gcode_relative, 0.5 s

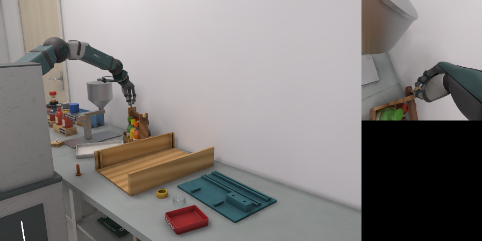R 313 -723 216, -8 -9 -99, 45 -89 4, 6, tips 16 37 125, 25 57 126, 6 58 125. Base. Camera -1056 205 555, 70 -67 -26, -69 -72 0

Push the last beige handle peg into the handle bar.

G91 G1 X-0.1 Y-0.1 Z-10.8 A0.0 B0.0 C0.0 S0.0
